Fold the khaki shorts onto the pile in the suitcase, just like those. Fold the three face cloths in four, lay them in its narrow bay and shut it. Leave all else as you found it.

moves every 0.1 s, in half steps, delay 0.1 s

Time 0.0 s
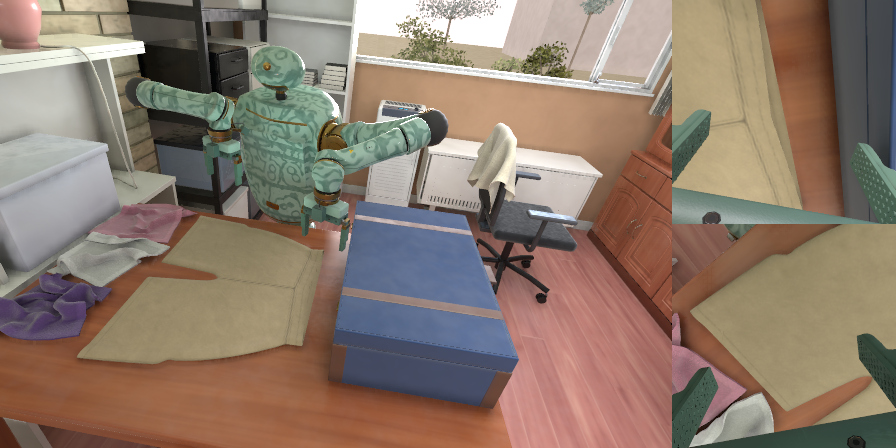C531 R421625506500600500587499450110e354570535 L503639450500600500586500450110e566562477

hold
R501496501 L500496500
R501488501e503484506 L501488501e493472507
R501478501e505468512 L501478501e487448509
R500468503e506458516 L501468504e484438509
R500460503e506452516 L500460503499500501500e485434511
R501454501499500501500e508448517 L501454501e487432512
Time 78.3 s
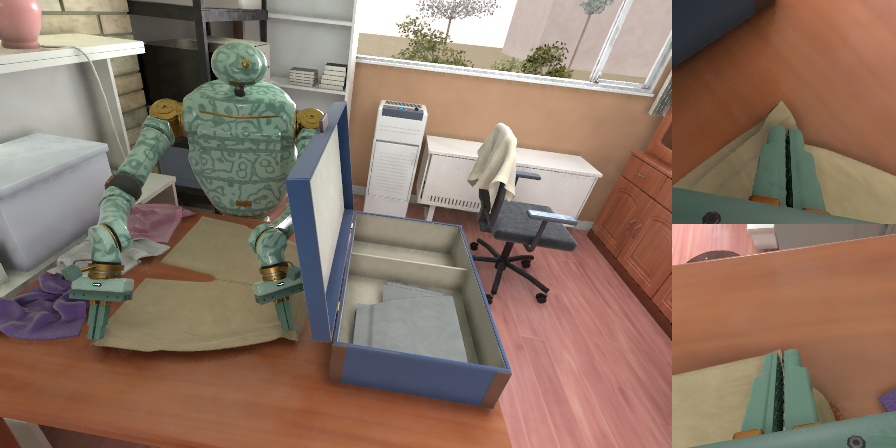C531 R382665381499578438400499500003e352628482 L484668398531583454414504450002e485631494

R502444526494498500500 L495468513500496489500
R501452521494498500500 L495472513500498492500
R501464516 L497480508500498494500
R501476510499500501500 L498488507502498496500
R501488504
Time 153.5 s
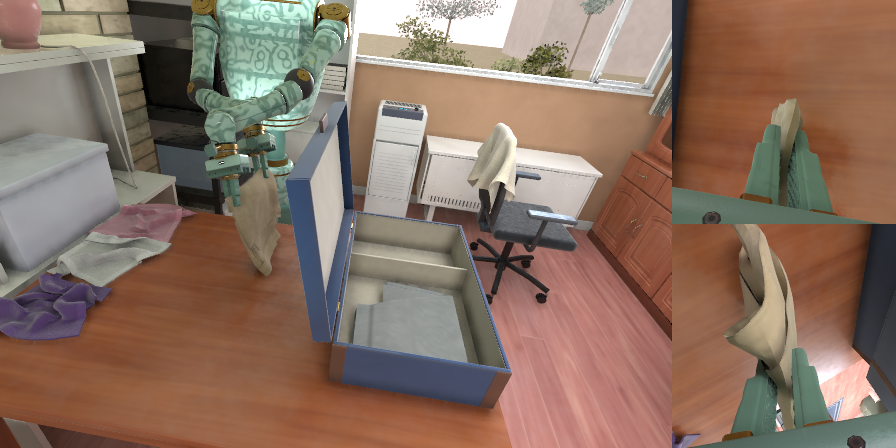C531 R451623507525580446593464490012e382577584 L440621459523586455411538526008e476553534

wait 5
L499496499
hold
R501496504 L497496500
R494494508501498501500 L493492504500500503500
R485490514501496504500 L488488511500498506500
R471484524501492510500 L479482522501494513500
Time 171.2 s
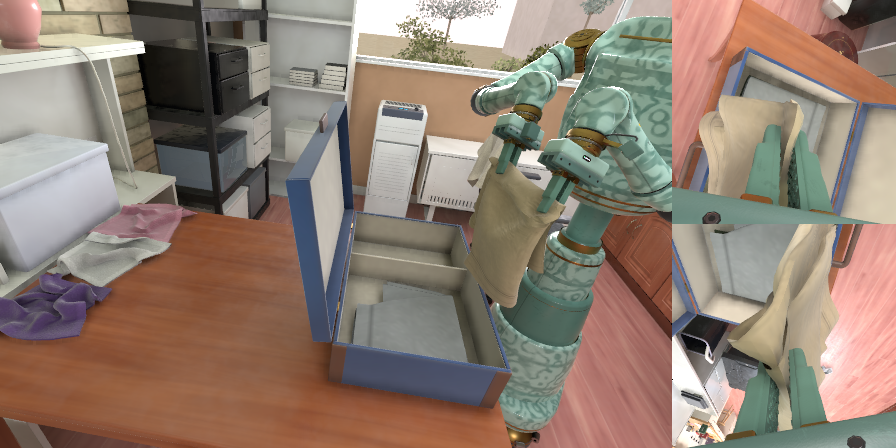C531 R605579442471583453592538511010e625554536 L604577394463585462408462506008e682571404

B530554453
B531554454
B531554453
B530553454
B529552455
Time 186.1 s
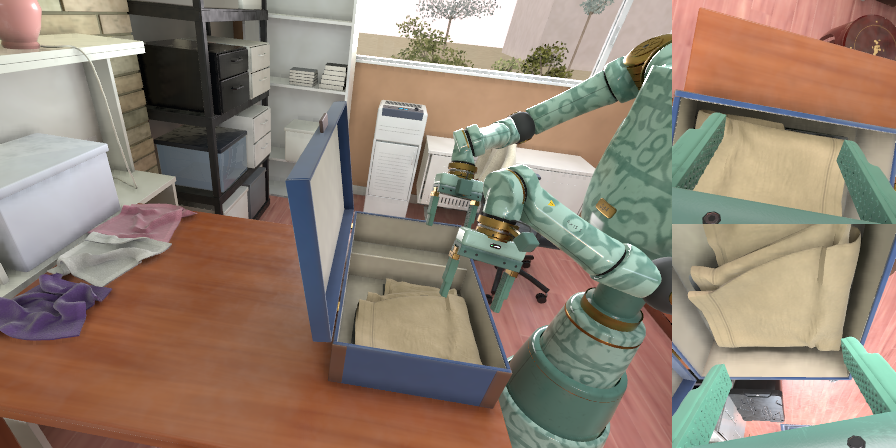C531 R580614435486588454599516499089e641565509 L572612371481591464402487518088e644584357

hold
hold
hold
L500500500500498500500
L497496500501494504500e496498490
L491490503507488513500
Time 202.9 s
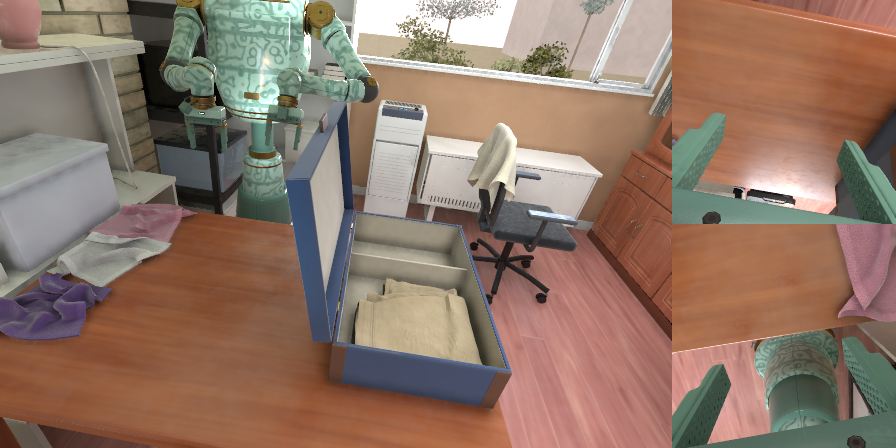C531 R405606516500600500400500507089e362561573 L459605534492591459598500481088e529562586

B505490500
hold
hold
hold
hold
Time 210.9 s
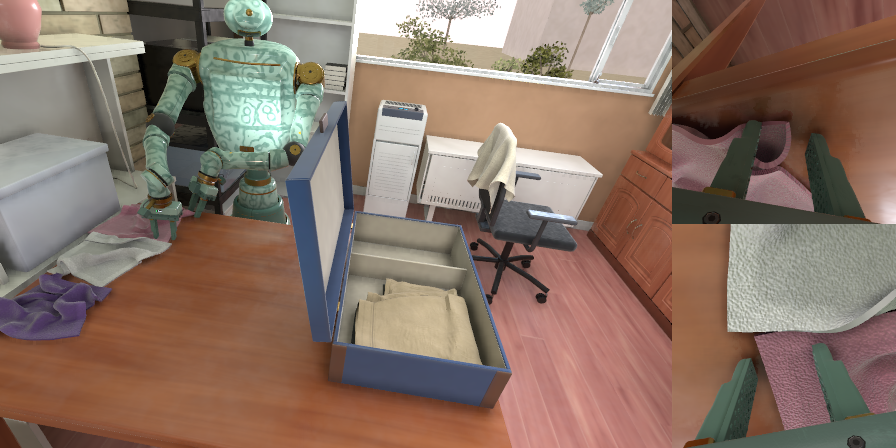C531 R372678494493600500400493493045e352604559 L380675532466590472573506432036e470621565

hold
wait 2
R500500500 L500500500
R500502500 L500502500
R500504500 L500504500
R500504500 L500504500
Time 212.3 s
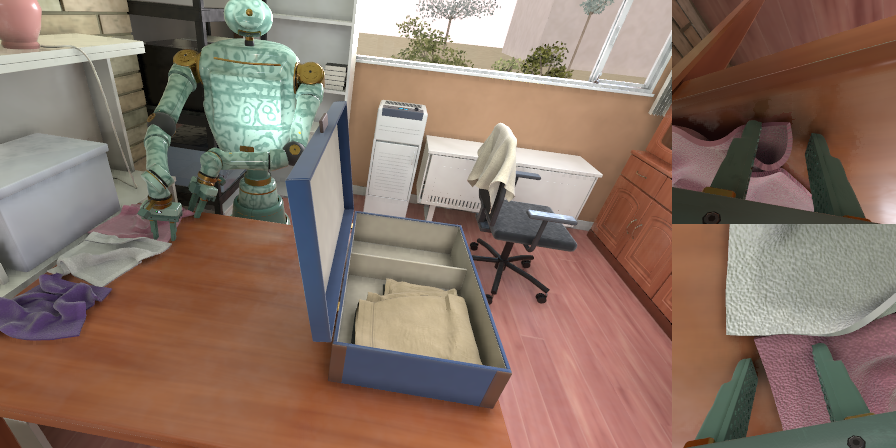C531 R371679493493600500400493493043e353603559 L380676532466590471573505432036e470621566

R493504501501500501495 L494504505501500501496
R492504500500500503500 L493504507504500502500
R493504501500500503495 L493504507504500502496
R490504501 L491502508
R491504503500500500495 L491502508503502503495
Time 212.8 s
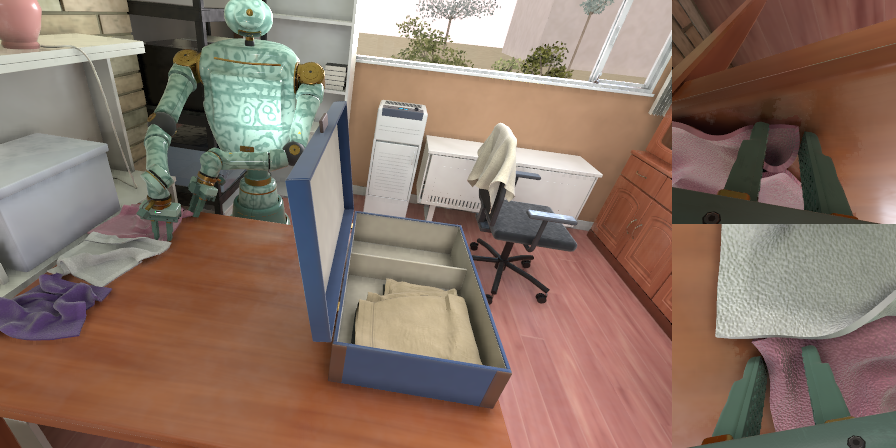C531 R370679493491600500401491493029e354603559 L380676532466590472573506432025e470621566

R490504501500500503500 L491502508504502504500
R493504501500500503496 L493502504504500504496
R493504501 L493502504
R493504501501500501495 L493502504503500503495
R490504501
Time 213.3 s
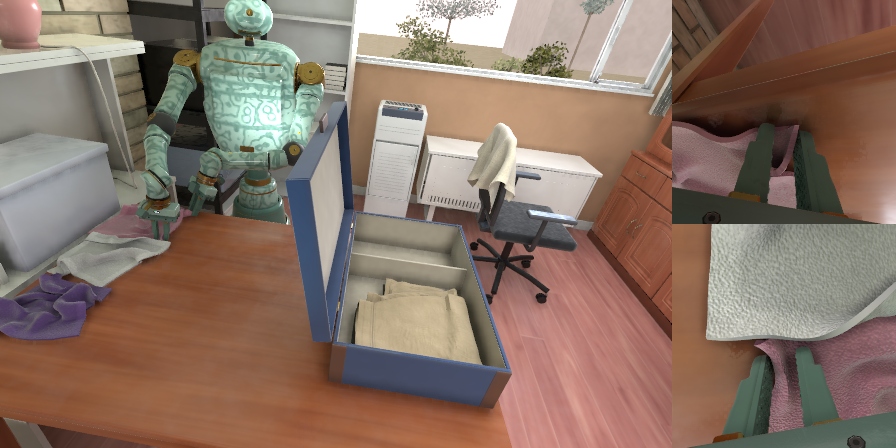C531 R368679493489599500401489493015e353603559 L379676534464590474573509432012e469622566

R491504503500500503495 L494502503501500501497
R491504503 L493502504503500503500
R493504501500500503497 L493502504503500503497
R493504501
R496506501
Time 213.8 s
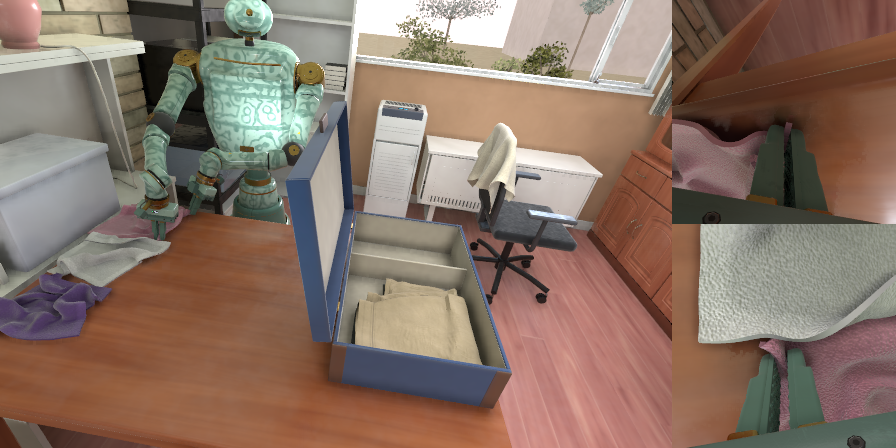C531 R367678493487599500401487492008e353603559 L378676534463589475573511432004e469622567

R496506501501500501500 L499500501503500503500
L497502500
R497504503
hold
hold
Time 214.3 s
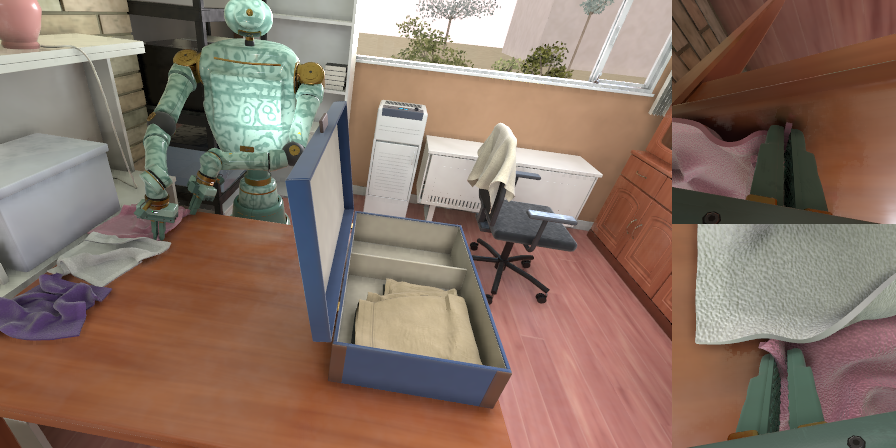C531 R367678493486599500401486492008e353603559 L378676535462589476572513432004e469622567

hold
R503504503 L500500500
R507502502 L504498499
R515496502 L511494500
R525492504500500500500 L517488501
R531488504 L523484501
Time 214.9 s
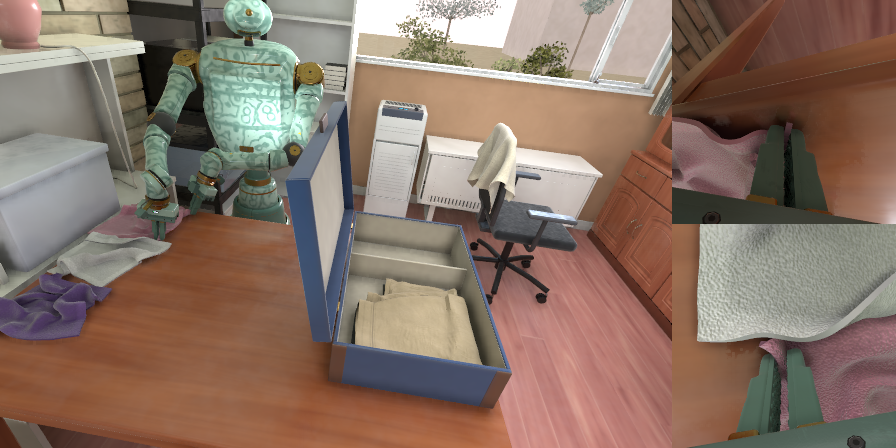C531 R368678493486599500401486493007e354603559 L378675534462589476572513432003e470622566

R532486503 L523482501
R534484501500502500495 L523482501
R531484501 L525482501
R531482501499504499500 L530480500500498497500
R528480498499508496500 L531480501502496496500
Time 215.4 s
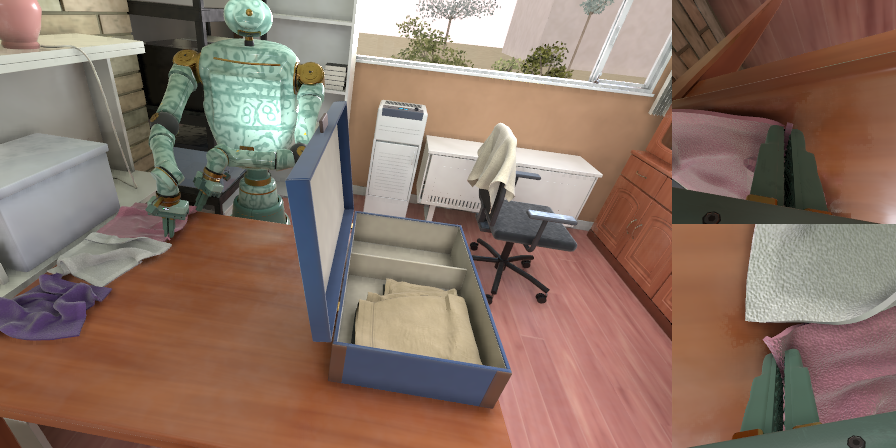C531 R377674493486599500401486493004e357602558 L385671535462589476572513432003e478622565

R527478497499514496500 L535480500502494493500
R524474494497518494500 L541478500502492490500
R523470492497522491500 L545478499503488489500
R520468489497526491500 L547478500503486486500
R519468488496530490500 L551478499503486486500
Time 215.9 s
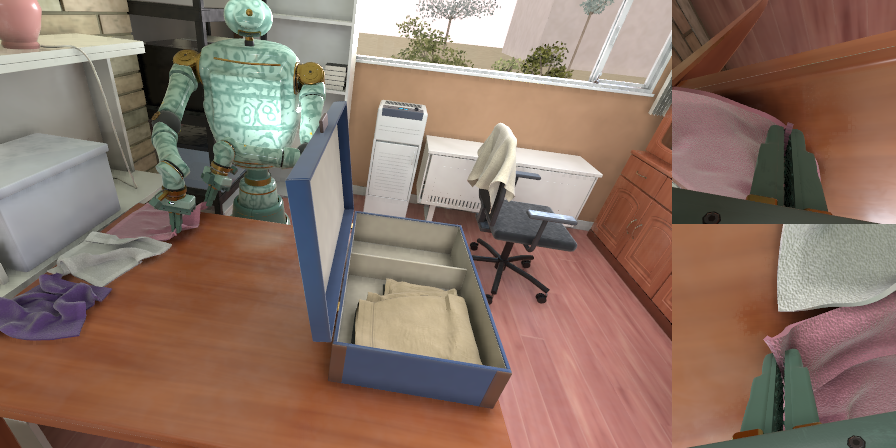C531 R383669492491600500401491507004e359600557 L395665535469592475577509437003e483621564

R519470488496530490500 L552476500503486486500
R517468489496530490500 L552476500505486485500
R519468488496530490500 L551476499503484483500
R517470489496526490500 L547480500503486486500
R516474491497522491500 L541482500502488487500
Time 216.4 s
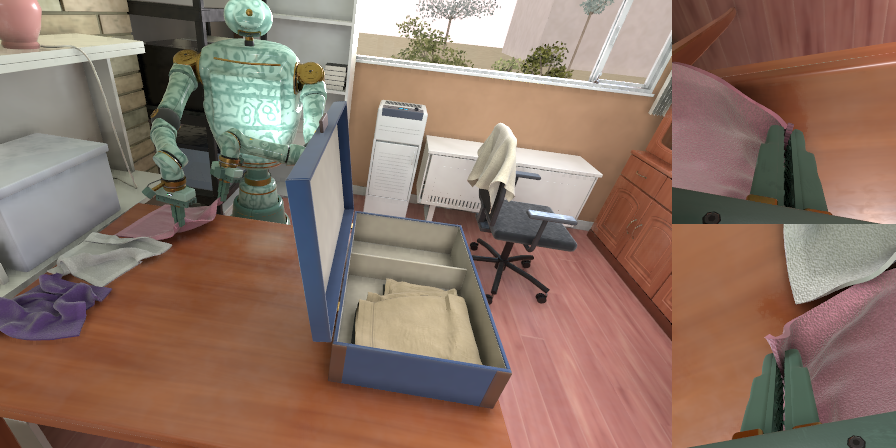C531 R389660488500600497406501535004e359597555 L409659534486596475586499449003e489618562

R510482493499518493500 L530486500502492490500
R507488496499512496500 L520490501502494493500
hold
hold
hold
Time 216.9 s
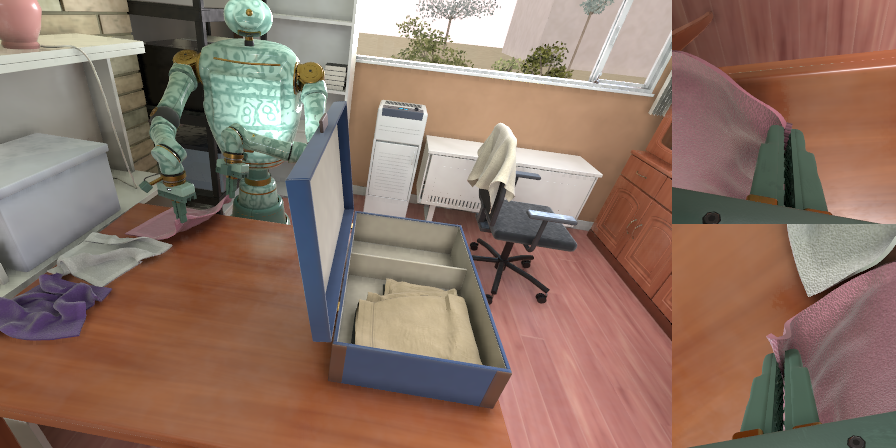C531 R391656487504600496411505545004e359596555 L415656535493597475589495454003e491616560

hold
R501494501500504500500 L506494497501502499500
R504486502499508499500 L514486495500506497500
R508472503497514497500 L529474490500512497500
R510464505497518497500 L540464484500518494500
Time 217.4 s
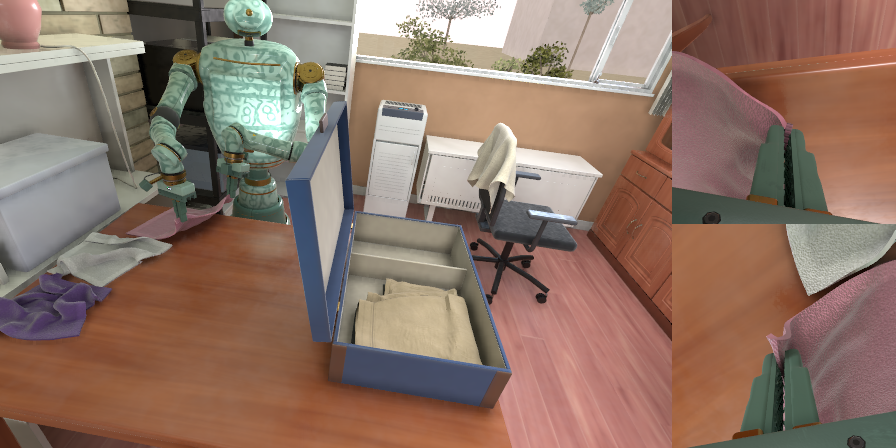C531 R391654487504600495413506549004e358597555 L417654534493597476587494452003e493614559

R513456505497522497500 L550454481500522494500
R515452505497524497500 L555450479500522494500
R515448505497526497500 L557450479500524492500
R514448506497526497500 L556450478500526492500
R514448506497526497500 L555448477502526493500
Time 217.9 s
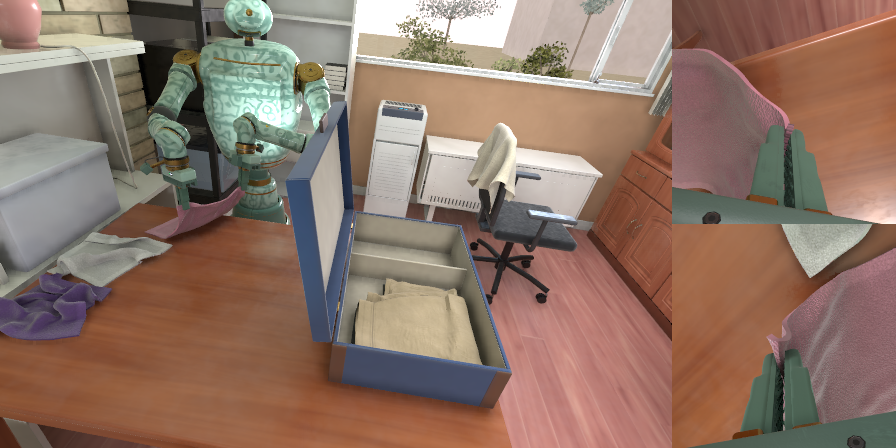C531 R395642488505599491425510565004e356596555 L431642529494597478575490435003e505604556

R515450508496526498500 L555448477499524493500
R515452513496528498500 L552452479499526493500
R513454520496528496500 L547454481499528493500
R513456526496530496500 L542456477497528494500
R513458532496532498500 L539458477495530494500e527484505
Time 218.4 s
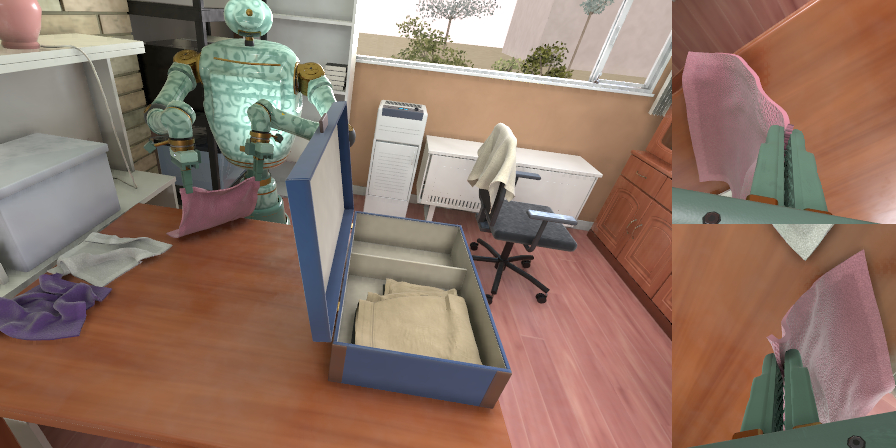C531 R398631491505599486441514580004e354594554 L444631524495598479558486420003e514596555

R514460536496532498500 L536460477495530494500
R516462540496532498500 L532462479496532496500
R513462543496534498500 L531460477493532496500
R513464543496534498500 L530462480493532496500
R513464543496534498500 L530462480495532494500
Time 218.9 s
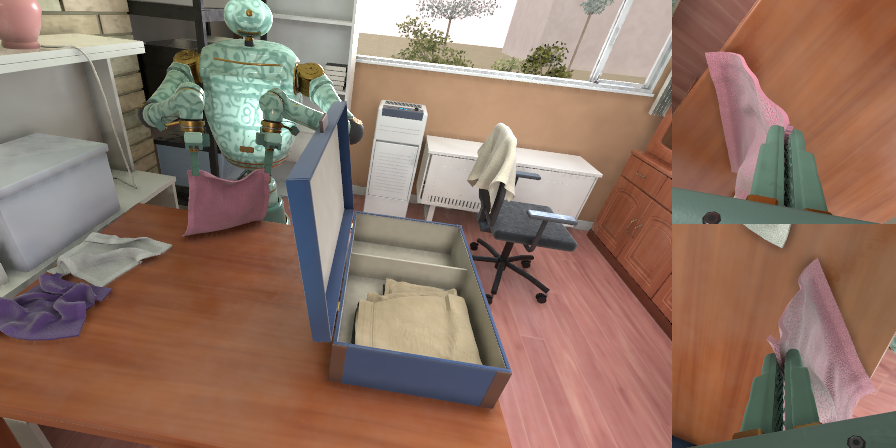C531 R402619501501598479470520593004e348591554 L454619517492597476530479407003e522591557

R513462543496534498500 L531462477495532494500
R513462543496534498500 L531462477493532496500
R513464543496534498500 L530462480494532497500e512496508
R511466541496532498500 L529466481494528497500
R509470536496528498500 L523470484496526496500
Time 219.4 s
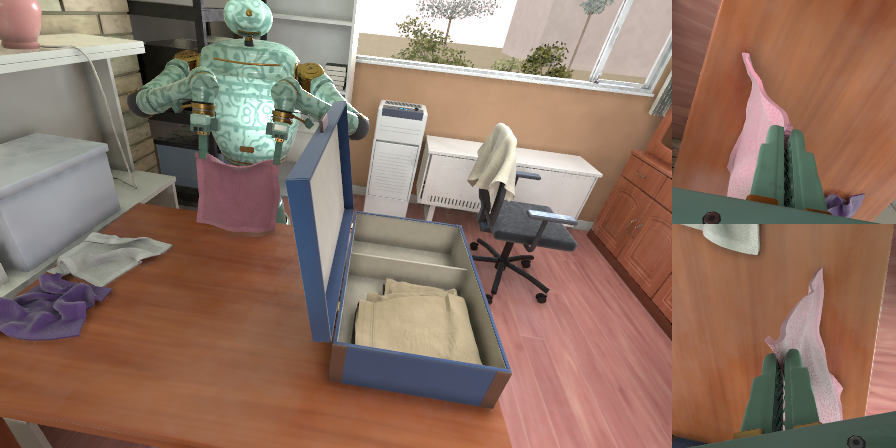C531 R405609512496596474499526597004e344578551 L462609512489596474501474403003e526589559

R506478527499520499500 L516478488496520496500
R504486516500512500500 L510486493497510497500
R501492507500506500500 L506494497499504499500
hold
hold
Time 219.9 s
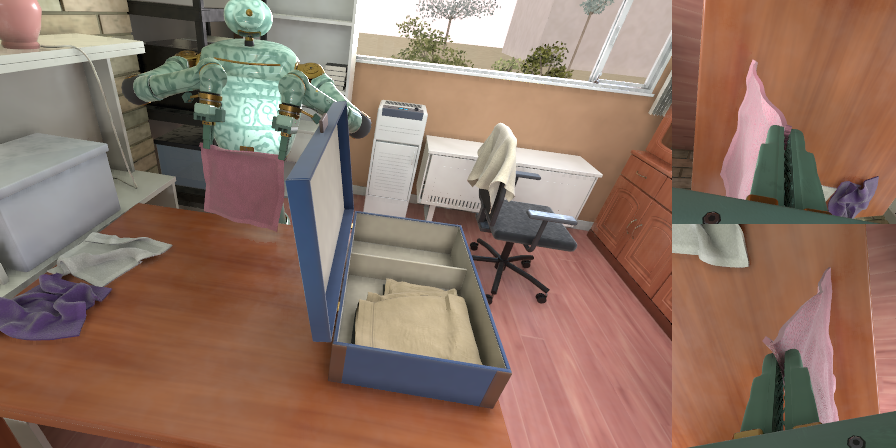C531 R407605517493596473512528595004e343572550 L466605509488596474488472405003e526587559

L499498501
hold
hold
hold
hold
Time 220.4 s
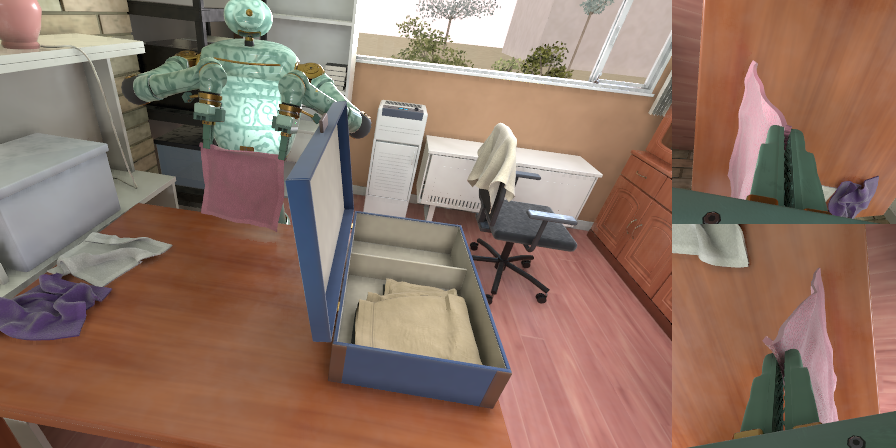C531 R407605517493596473512527595004e343572550 L465605509488596474488472405003e526587559

hold
hold
R501506501 L500502500
R501514501 L500504500
R500526500 L499508499
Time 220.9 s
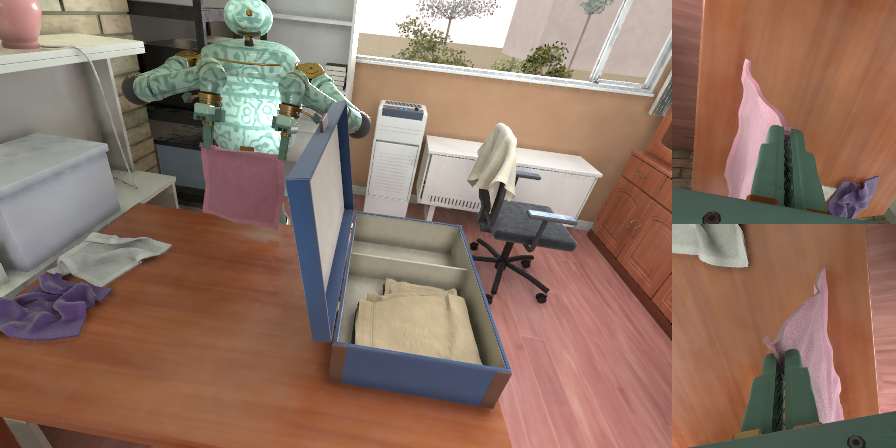C531 R407606517493596473512527595004e343573550 L465605509488596474488472405003e526587559

R499536499e503538506 L496514498499502501500
R499544496e505546509 L496518496
R500546492500502500500e508546509 L496520493500502500500
R501544486 L496522484
R499542479501500499500 L495524477501500499500
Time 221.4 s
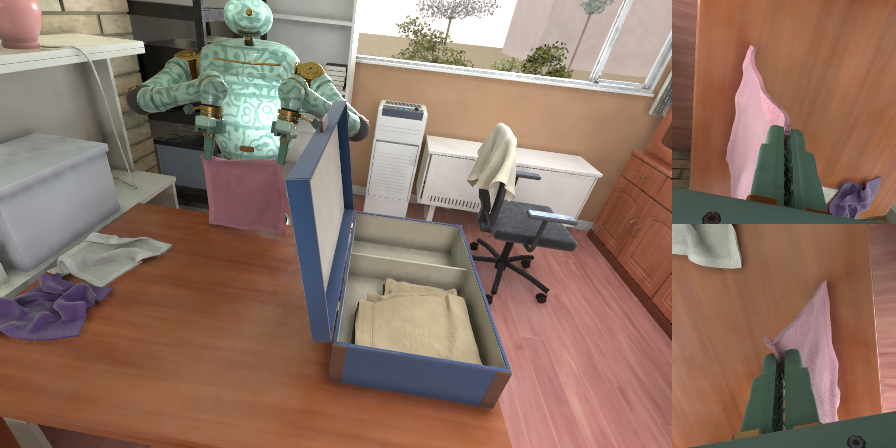C531 R407615516493596474512527596004e344582552 L465609508487596474487472405003e525591560

R497538470503500500500 L497526470
R496534466 L496528466501500499500e471524492
R496534463501500499500 L494530462503500500500e465526492
R496534460501502499500 L496532460e466524493
R494534462 L496532460e468524495
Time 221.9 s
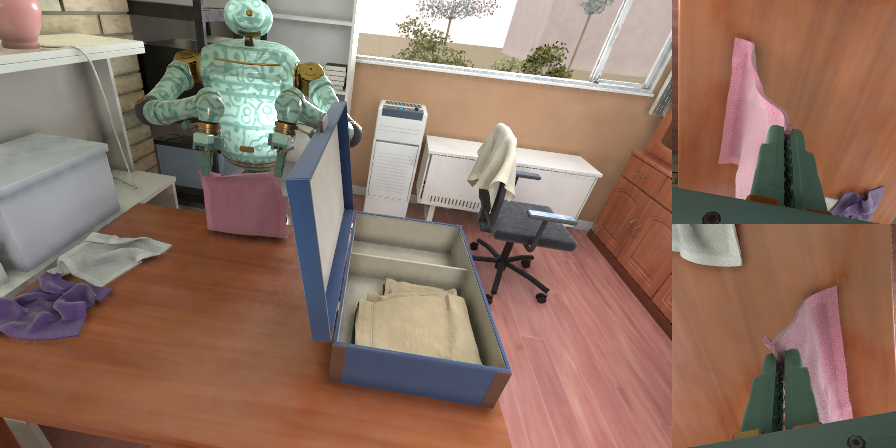C531 R406626508493597476512525596004e348591554 L464617500488596476487475404003e518596558

R496534463500500500500 L496534463
R496536463 L496538463499500499500
R497536465 L496536463
R496540466497500500500 L497538465497500500500
R497540467 L497540467
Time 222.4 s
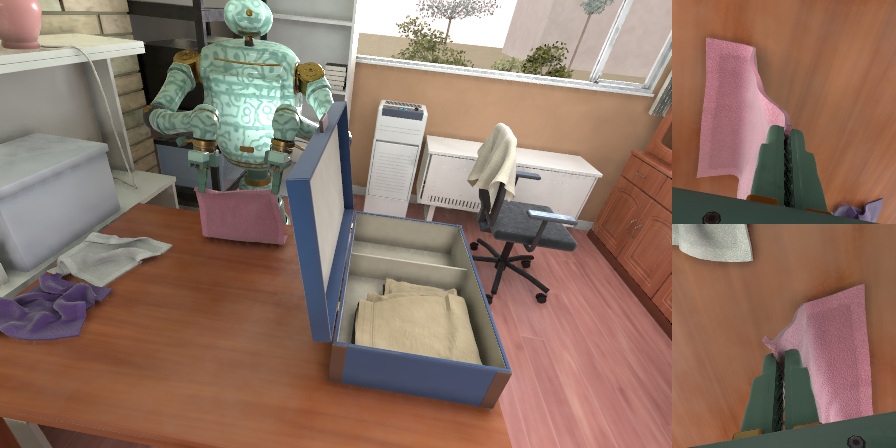C531 R405637497492597478512523597004e355596555 L462628489488597477487476404003e509603556

R497540467496500498500 L497542467496500501500
R497540470494502500500 L497540470494500500500
R497540473 L497538473
R498534477497500500500 L498534477496500501500
R498524483497500500500 L498524483
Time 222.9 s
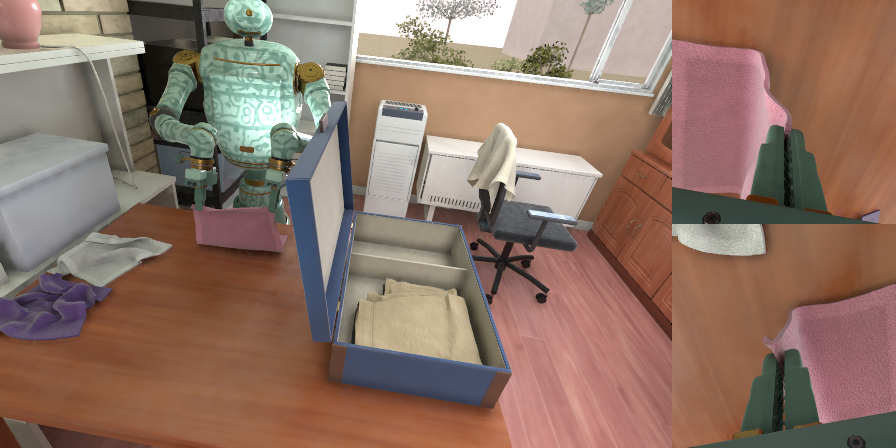C531 R404648489492597475512526596004e359598556 L461639481488596475487474404003e503606556

R499514490 L499514490497500500500
R499506496 L499504496
hold
hold
hold
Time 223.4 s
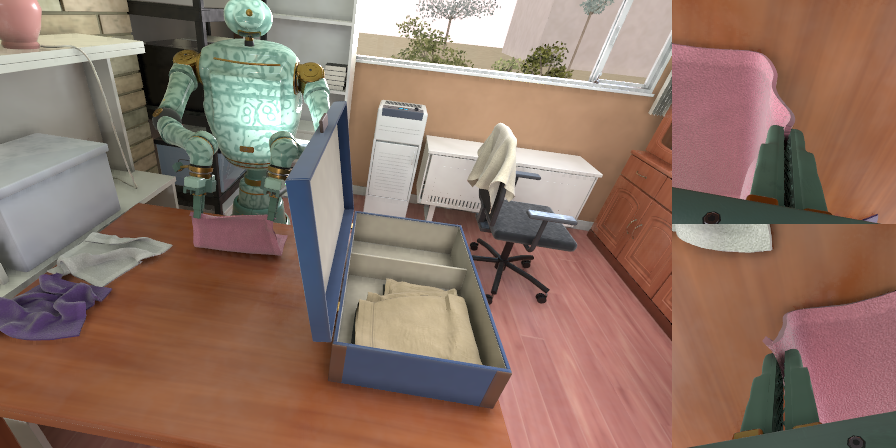C531 R404651487492596474512527596004e360598556 L461642479488596474487473405003e502606556

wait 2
R501500504497500500500 L500502506
R501504510 L501504513497500500500
R501510521496502501500 L503510524494500500500
R500514530493502501500 L504514534493500501500
R503518535493500501500 L506520538491500503500
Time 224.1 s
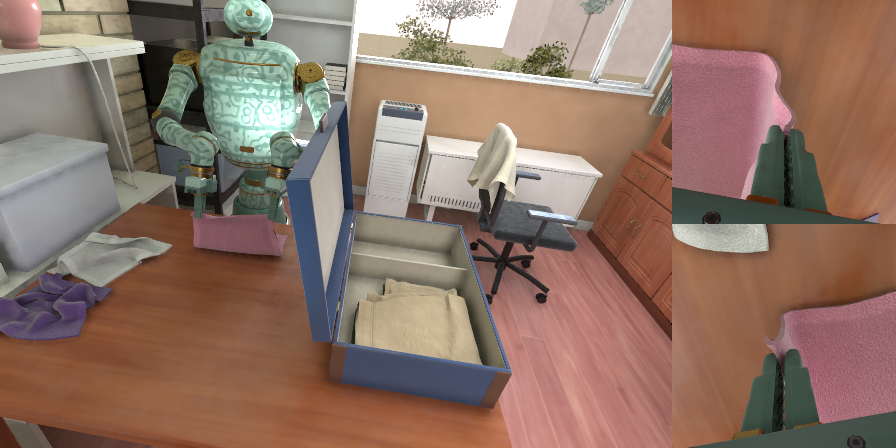C531 R404653490492595471512529595004e357601558 L462644482488595472487470405003e506610560

R503522535493500501500 L506524541491502503500
R503524533490502501500 L506528541493502501500e524530543
R502524531490502501500 L506530538493500501500
R502526531493500501500 L506532536491500503500
R502526528493500501500 L507534534491500503500
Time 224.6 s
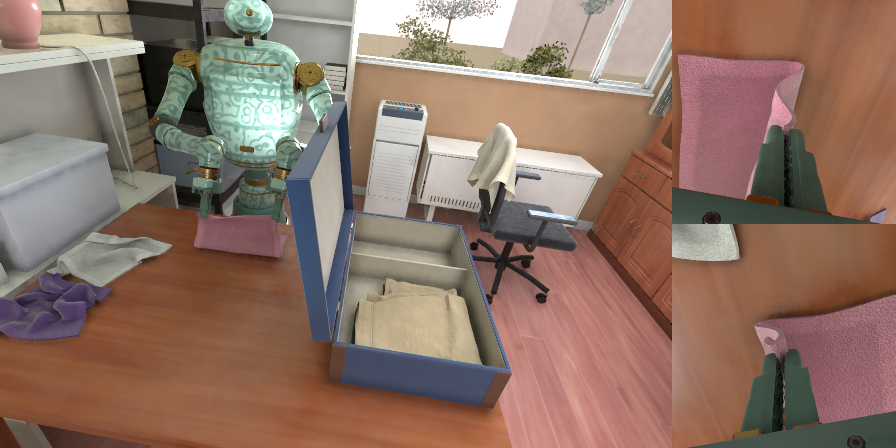C531 R405658498491593464512536592004e352607562 L463650491486593465487463408003e512616569

R503526527491500503500 L507534531493500501500
R501526524491500503500 L506534530492500500500
R499524523492500500500 L505536528492500500500
R501524521492500500500 L506536527493500501500
R501524518493500501500 L506534524493500501500
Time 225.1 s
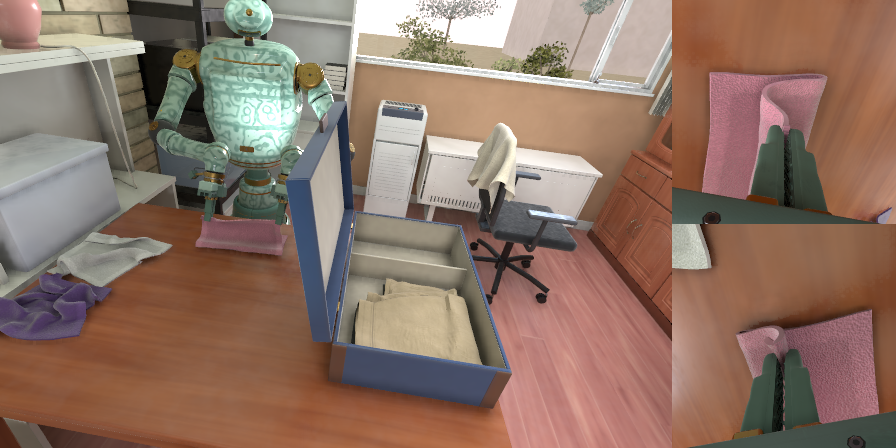C531 R405666505490590457512544589004e349614567 L465661500486589457488456411003e518622582

R501524518494500503500 L506534521
R499522514494500503500 L504532519496500501500
R501522513496500501500 L504530516496500501500
R500520511496500501500 L502528514494500500500
R500518508496500501500 L502524511
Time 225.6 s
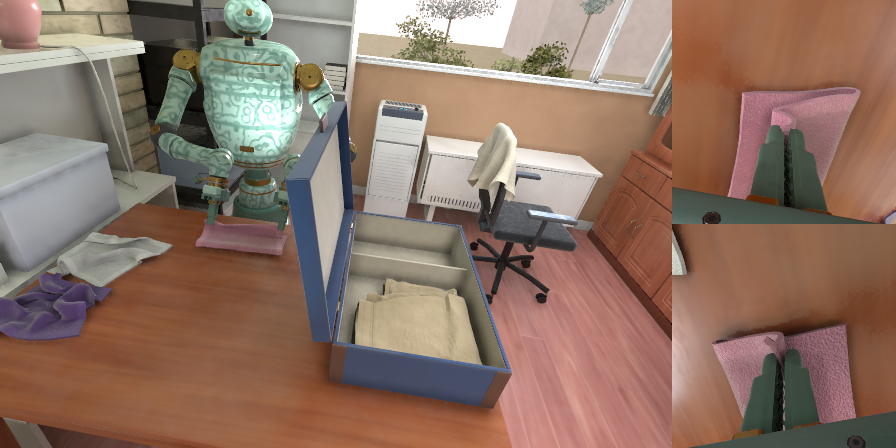C531 R405672509489588453511548587004e348617570 L466669505485587453489452413003e520624589

R501516507 L503522509497500500500
R500514506497502500500 L503518506
R498510504 L503514506
R497506503 L501508504
R499502501
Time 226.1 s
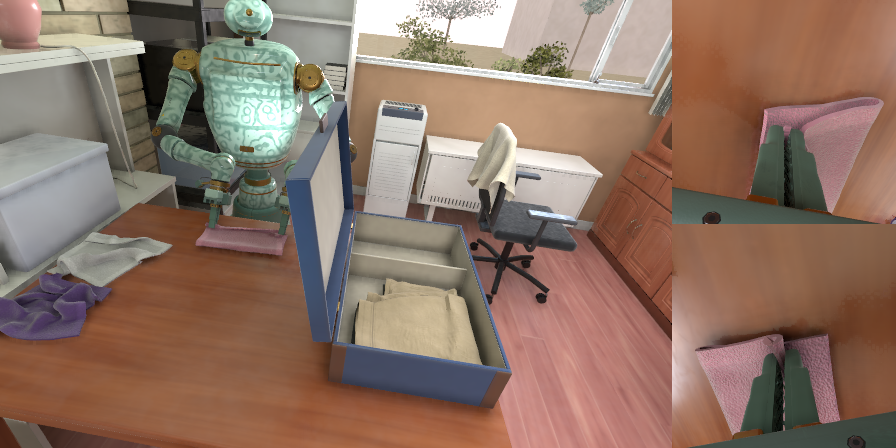C531 R406675510489587452511549586004e348618571 L466674507485586452489450414003e520625591

hold
hold
R500498500499500501508 L500498500500500500496
hold
R501496501500500500510 L500498500500500500507
R501494501500500500505 L499494501
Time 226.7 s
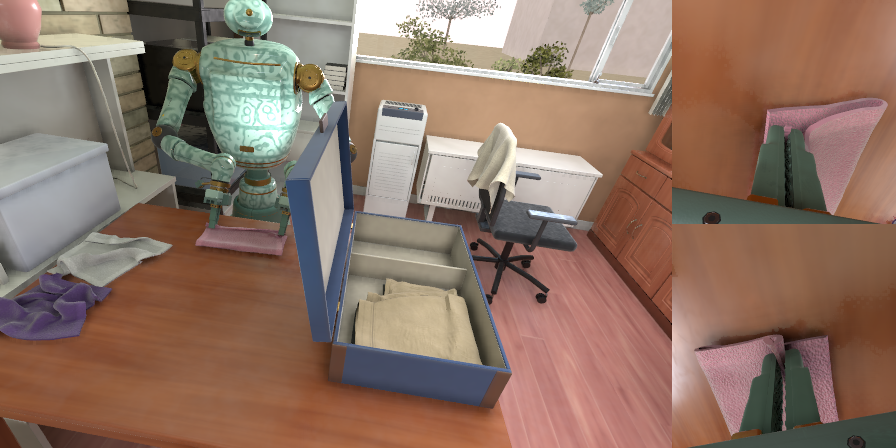C531 R406676510489587451511550586005e348618572 L466675507485586452489450414003e520625591

R504492504 L498490504499500501507
R504486507500500500507 L500486508
R504480510500498500512 L500482511499502499506
R503476509501496501500 L501478513500504497500
R498474504501494504504 L502478511500508497503
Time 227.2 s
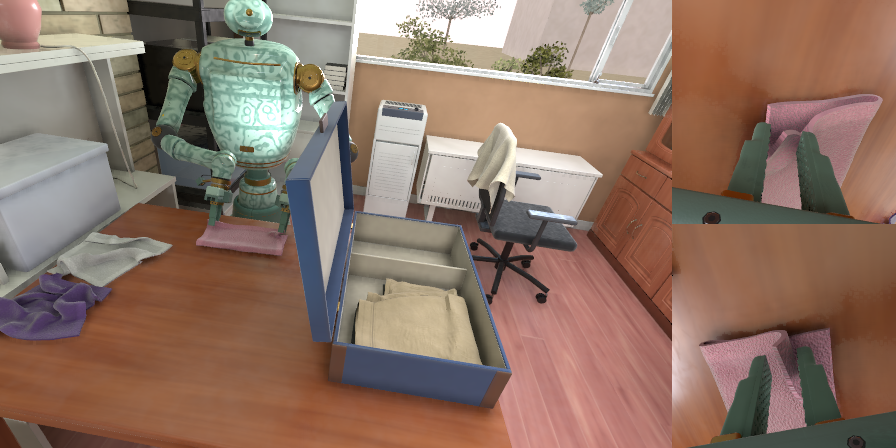C531 R406672512489587451510550586022e348618572 L466671508485586452488450414022e522624592

R494470497501490507500 L503478509500512494500
R490468490503486509500 L501480504500518492503
R485466481504482513500 L500480500499524490500
R480466475504478516505 L501482499500528489500
R478464471504474516500e484464474 L501484499499532487500
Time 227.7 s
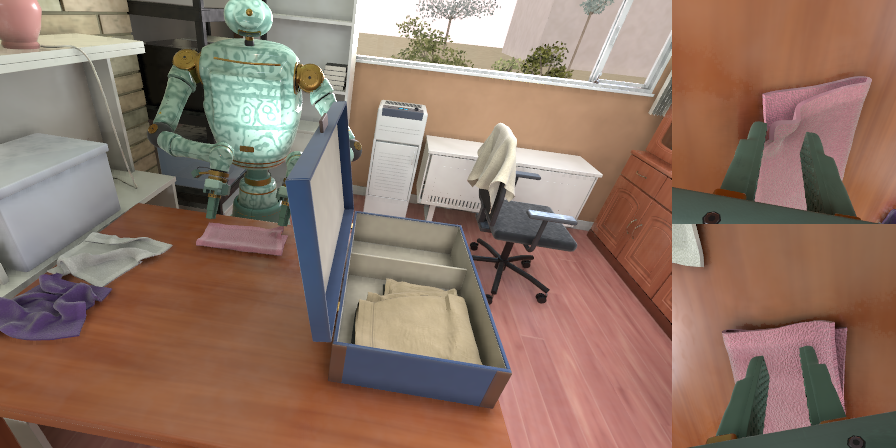C531 R404665510488587452498548587026e346615569 L467667510483587454474451417028e525621590

R477462467505474517500 L502484496499532487505
R477462467505474517500 L500484497499532487500
R477462467505474517505 L502484496501534486500e505488482
R477462467505472517500 L502484496501534486500
R477464467505474517500 L500484494499532487505
